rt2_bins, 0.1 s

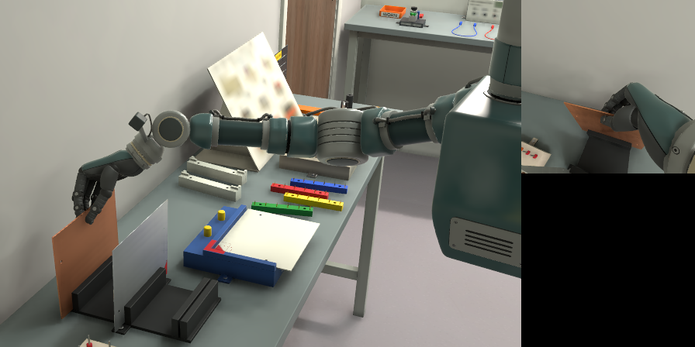R 736 97 165, -9 64 -76, 99 16 1, 0, tips 15 39 125, 21 55 126, 4 53 127, -13 54 122, -27 54 110. Base. Camera -92 982 815, 43 -80 -43, -87 -49 4

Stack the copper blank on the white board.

0 128 128 128 128 128 128 254 129 134 126 128 127 127 128 126 127 128 128 128 128 126 127 128 128 128
